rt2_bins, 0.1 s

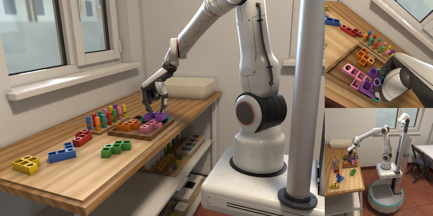R 530 -210 78, -10 2 -99, 99 3 -10, 17, tips 22 40 176, 21 93 178, 9 64 89, -15 61 80, -31 60 72. Base. Camera -63 840 426, 46 -85 -27, -89 -46 -5

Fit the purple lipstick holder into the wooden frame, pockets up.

0 128 128 127 128 120 127 251 128 128 128 128 128 128 128 128 128 128 128 128 128 128 128 128 128 128
